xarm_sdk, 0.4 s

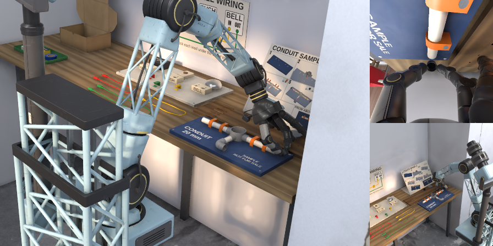R 652 -146 54, 6 -59 -80, 100 5 4, 20, tips 0 -22 176, 30 108 169, 0 22 178, -30 108 169. Base. Camera -760 -1022 896, 66 62 -43, 71 -71 5
arm.set_servo_cartesian([651.8, -146.1, 53.7, 177.4, 36.3, 91.3])
arm.set_gripper_position(114)
arm.move_thumb(0.0, -21.9, 175.9)
arm.move_index(30.3, 108.5, 168.9)
arm.move_middle(0.0, 21.8, 177.8)
arm.move_ring(-30.3, 108.4, 169.1)
base.move(0.0, 0.0, 0.0)

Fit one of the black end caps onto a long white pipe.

arm.set_servo_cartesian([651.7, -143.7, 46.0, 178.1, 35.7, 91.2])
arm.set_gripper_position(32)
arm.move_thumb(0.0, -19.2, 174.4)
arm.move_middle(0.0, 16.5, 176.3)
arm.move_ring(-30.3, 109.0, 168.8)
